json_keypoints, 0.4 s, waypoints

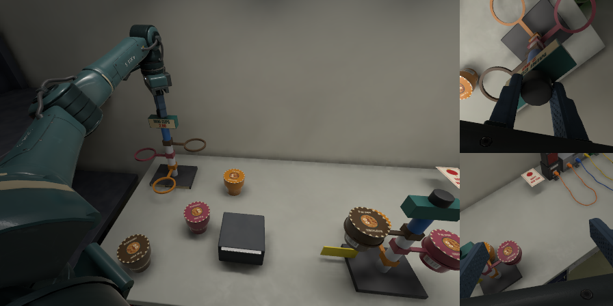R 474 -351 1295, 82 6 -57, 8 -100 0, 110. L 492 595 1141, 1 -1 -100, 43 90 0, 31. Base. Head 35 36. Camera 101 50 1432, 66 46 -59, 57 -82 0
{"right": {"points": [375.9, -358.5, 1364.2, 468.5, -285.9, 1295.0, 479.2, -415.5, 1295.6]}, "left": {"points": [490.1, 595.3, 1260.5, 502.6, 617.6, 1140.5, 480.6, 571.6, 1140.5]}, "base": [0.0, 0.0, 0.000], "head": [0.613, 0.629]}

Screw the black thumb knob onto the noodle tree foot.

{"right": {"points": [376.2, -358.4, 1364.3, 468.8, -285.8, 1295.2, 479.6, -415.4, 1295.8]}, "left": {"points": [489.4, 594.3, 1259.4, 500.5, 596.5, 1139.5, 481.2, 591.4, 1139.3]}, "base": [0.0, 0.1, 0.000]}
